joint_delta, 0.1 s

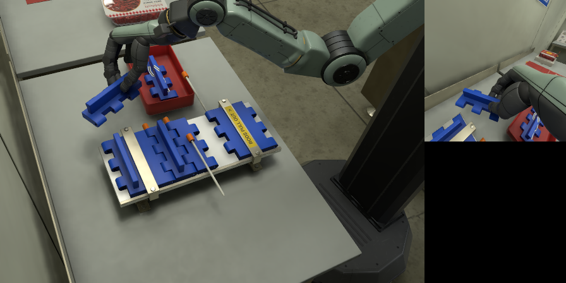R joints 26 29 93 -10 -78 52, 723 -310 166, 42 15 -89, 34 -94 1, 7, tips 19 43 148, 30 69 150, 8 69 149, -13 52 67. Torso joints 687. Camera 968 328 822, -39 -48 -78, -83 55 8

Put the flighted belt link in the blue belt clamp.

R520472550577487410493t502518493i499491497m499492496r500499501
